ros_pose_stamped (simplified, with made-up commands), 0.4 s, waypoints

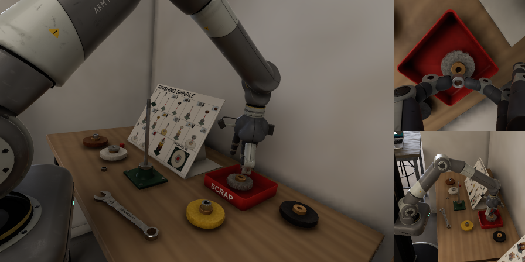R 640 208 74, 4 6 -100, 50 86 7, 20, tips 0 -25 157, 30 108 170, 0 18 159, -30 106 171. Camera 199 -324 374, 42 86 -28, 91 -41 11
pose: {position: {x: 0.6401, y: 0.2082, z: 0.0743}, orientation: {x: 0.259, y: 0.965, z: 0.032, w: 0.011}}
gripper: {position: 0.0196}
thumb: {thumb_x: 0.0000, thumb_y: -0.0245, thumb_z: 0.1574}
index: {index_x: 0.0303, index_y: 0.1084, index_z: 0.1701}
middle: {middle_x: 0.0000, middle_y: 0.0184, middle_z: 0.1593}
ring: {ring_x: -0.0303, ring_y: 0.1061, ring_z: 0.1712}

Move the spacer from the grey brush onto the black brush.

pose: {position: {x: 0.6713, y: 0.1198, z: 0.1088}, orientation: {x: 0.300, y: 0.953, z: 0.034, w: 0.011}}
gripper: {position: 0.0051}
thumb: {thumb_x: 0.0000, thumb_y: -0.0218, thumb_z: 0.1563}
index: {index_x: 0.0303, index_y: 0.1003, index_z: 0.1743}
middle: {middle_x: 0.0000, middle_y: 0.0137, middle_z: 0.1573}
ring: {ring_x: -0.0303, ring_y: 0.1006, ring_z: 0.1739}
